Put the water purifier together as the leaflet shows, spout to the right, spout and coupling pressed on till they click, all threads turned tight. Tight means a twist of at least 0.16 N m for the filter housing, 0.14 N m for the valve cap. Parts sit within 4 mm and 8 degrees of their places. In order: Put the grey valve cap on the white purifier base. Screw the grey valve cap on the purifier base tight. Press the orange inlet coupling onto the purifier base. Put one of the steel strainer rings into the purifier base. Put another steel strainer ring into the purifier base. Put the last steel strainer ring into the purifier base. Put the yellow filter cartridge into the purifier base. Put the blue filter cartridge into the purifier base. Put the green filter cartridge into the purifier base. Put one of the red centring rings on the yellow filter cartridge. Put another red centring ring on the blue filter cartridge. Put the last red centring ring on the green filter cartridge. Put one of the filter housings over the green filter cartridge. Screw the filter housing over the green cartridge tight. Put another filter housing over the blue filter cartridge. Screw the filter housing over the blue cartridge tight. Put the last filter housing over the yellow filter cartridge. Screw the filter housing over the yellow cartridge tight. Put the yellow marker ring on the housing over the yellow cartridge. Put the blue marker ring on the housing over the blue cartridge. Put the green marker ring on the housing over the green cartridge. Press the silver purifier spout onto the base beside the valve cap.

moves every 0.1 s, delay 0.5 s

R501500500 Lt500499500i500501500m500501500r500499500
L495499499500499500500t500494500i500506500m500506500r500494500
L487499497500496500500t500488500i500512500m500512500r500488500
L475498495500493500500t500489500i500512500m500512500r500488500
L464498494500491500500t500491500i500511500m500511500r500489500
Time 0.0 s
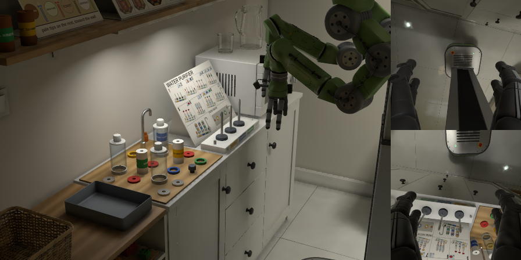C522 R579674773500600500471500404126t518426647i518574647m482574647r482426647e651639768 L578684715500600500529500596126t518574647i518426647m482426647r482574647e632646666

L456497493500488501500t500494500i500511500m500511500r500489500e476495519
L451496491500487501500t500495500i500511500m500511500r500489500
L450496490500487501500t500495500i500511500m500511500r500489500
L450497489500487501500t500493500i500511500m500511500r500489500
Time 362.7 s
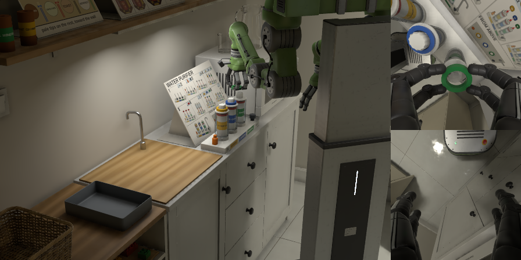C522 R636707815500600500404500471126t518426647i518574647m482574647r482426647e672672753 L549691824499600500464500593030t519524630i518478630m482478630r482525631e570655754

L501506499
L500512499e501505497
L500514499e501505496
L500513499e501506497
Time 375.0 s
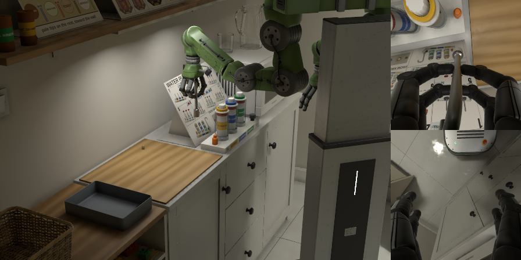C522 R636707815500600500404500471126t518426647i518574647m482574647r482426647e672672753 L505688796500600500438500422006t518512631i518490631m482495629r482505628e556653745

L530501532504519499500
L525503527503519499500
L521505523503519500500
L519507522503519500500
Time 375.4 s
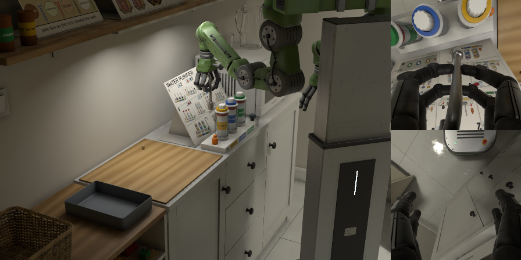C522 R636707815500600500404500471126t518426647i518574647m482574647r482426647e672672753 L521687814503600504427505432006t518512631i518490631m482495629r482505628e559654751

L516508521503519500500
L514509520503519501500
L513510519504519501500
L513511518504519501500
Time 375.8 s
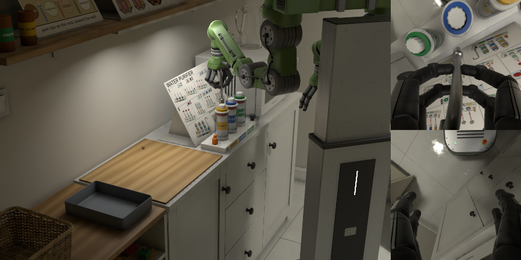C522 R636707815500600500404500471126t518426647i518574647m482574647r482426647e672672753 L530689825505600506412507452006t518512631i518490631m482495629r482505628e560656758

L513512517503519501500
L514513517503519501500
L515513517503519501500
L518513516503519502500
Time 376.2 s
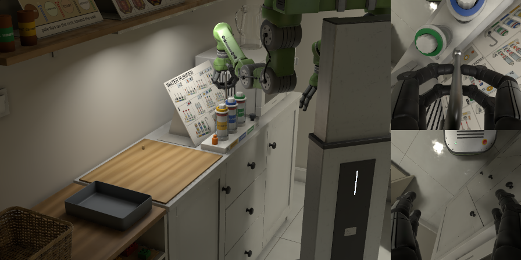C522 R636707815500600500404500471126t518426647i518574647m482574647r482426647e672672753 L536694834506600508402507479006t518512631i518490631m482495629r482505628e561658763

L522512515503518502500
L524512513502517502500
L522509509501513501500
L519505506501509501500
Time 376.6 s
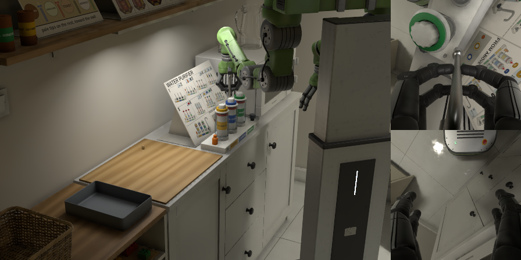C522 R636707815500600500404500471126t518426647i518574647m482574647r482426647e672672753 L542699842507599509401506508006t518512631i518490631m482495629r482505628e563660767

L511502502
L503500500501501500500
hold
hold
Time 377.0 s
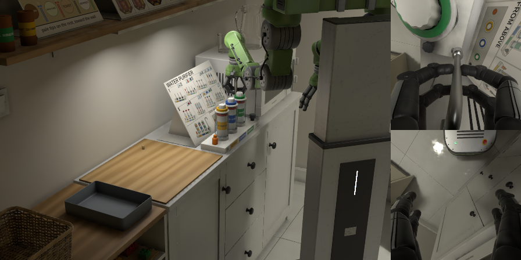C522 R636707815500600500404500471126t518426647i518574647m482574647r482426647e672672753 L552705849507599510406504533006t518512631i518490631m482495629r482505628e566662770

hold
hold
hold
L500500498
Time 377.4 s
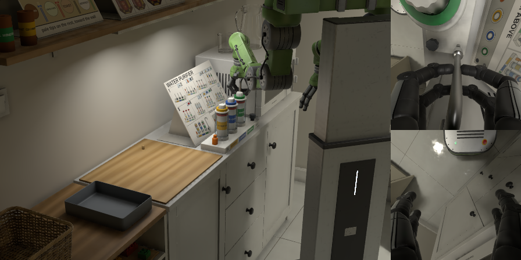C522 R636707815500600500404500471126t518426647i518574647m482574647r482426647e672672753 L554705850507599510407503535006t518512631i518490631m482495629r482505628e567662770

hold
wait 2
L500501499499500500500
L500504499497499501500
L500507500496499501500
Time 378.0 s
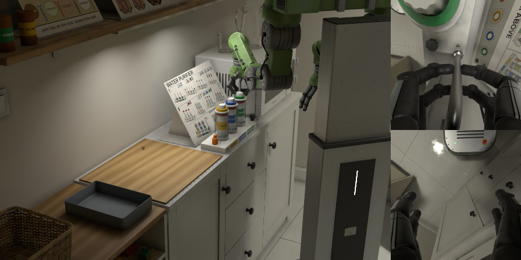C522 R636707815500600500404500471126t518426647i518574647m482574647r482426647e672672753 L554706849507599510406503535006t518512631i518490631m482495629r482505628e567662770

L500508500497499501500
L500507499
L500506498
L500504498
hold
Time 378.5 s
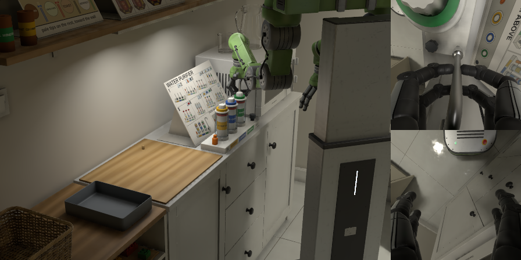C522 R636707815500600500404500471126t518426647i518574647m482574647r482426647e672672753 L554708850506600506406504534006t518512631i518490631m482495629r482505628e567662772

hold
hold
L501503500t501479485i500531472m500527477r500474478
L501506500t501478484i500532470m500528476r500473476
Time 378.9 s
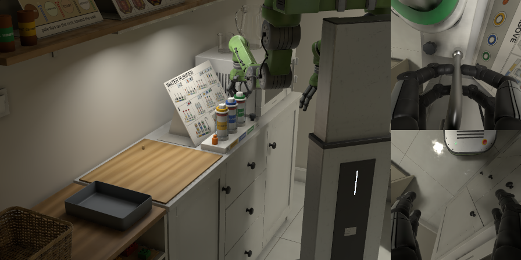C522 R636707815500600500404500471126t518426647i518574647m482574647r482426647e672672753 L554711849506600506406504534006t518512631i518490631m482495629r482505628e567662772

L500508499i500533469m500528475
L500508498r500472475
L500509498
L500512498
L500516498
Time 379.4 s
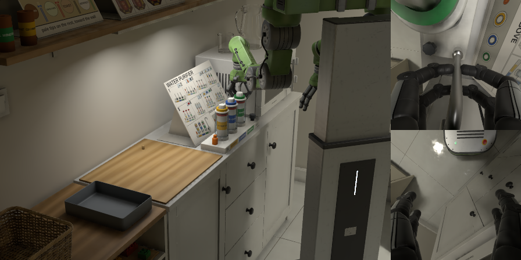C522 R636707815500600500404500471126t518426647i518574647m482574647r482426647e672672753 L554712850506600506406504534006t519512631i518490631m482495629r482505628e567663772

L500518498t498478483i500533472
L500518497
hold
Lt501478486i500533474
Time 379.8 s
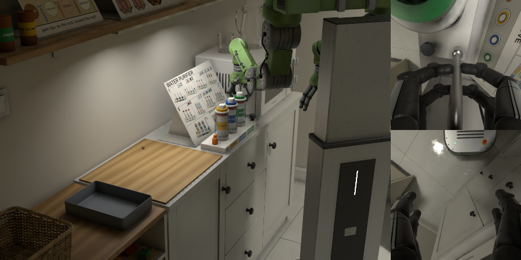C522 R636706815500600500404500471126t518426647i518574647m482574647r482426647e672672753 L554713850505600506406503534007t520512630i518490630m482495629r482505629e567664772

hold
L500514499
L500509498
L500504498
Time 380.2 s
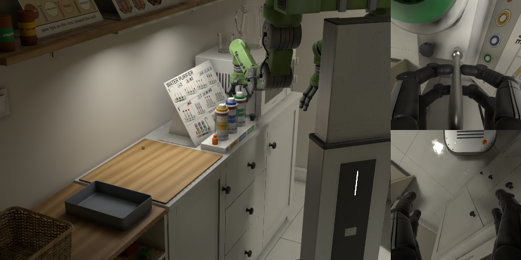C522 R636706815500600500404500471126t518426647i518574647m482574647r482426647e672672754 L554715850505600506406503533008t517513628i518489629m482495629r482505629e567664772

L500500498
L500496498t499478484i500533473
L500495498500500500500
hold
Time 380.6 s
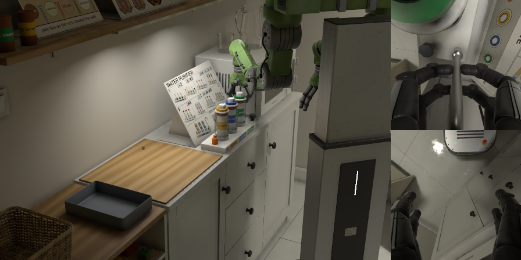C522 R636707815500600500404500471126t518426647i518574647m482574647r482426647e672672753 L554714850505600506406503534007t520512629i518489629m482495629r482505629e567664772

Lt498477482i500533471
hold
L500497499t499482486i500527478m500523482r500477482
Lt502492495i500511494m500509495r500491495
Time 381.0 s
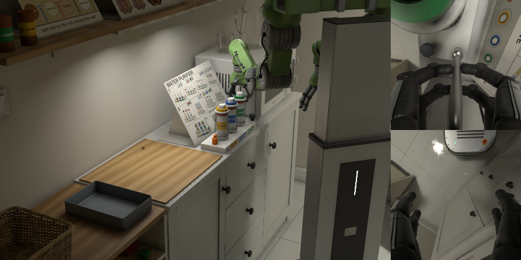C522 R636707816500600500404500471126t518426647i518574647m482574647r482426647e672672753 L554714850506600505406504534006t520512631i518490631m482495629r482505629e567664772

Lt503501500i500501500m500501500r500499500
Lt502502500i500499500m500499500r500501500
Lt500503499i500499499m500499499r500502499
Lt500502499i500498499m500498499r500502499
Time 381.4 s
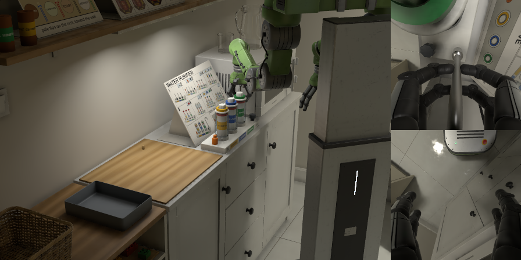C522 R636707815500600500404500471126t518426647i518574647m482574647r482426647e672672753 L554714849506600505406503534006t517512632i518490632m482495629r482505629e567664772

Lt500505500i500494499m500493500r500506500
Lt500510500i500487498m500485501r500514501
Lt499515500i500484498m500481501r500518501
Lt499512500i500487499m500483501r500516501
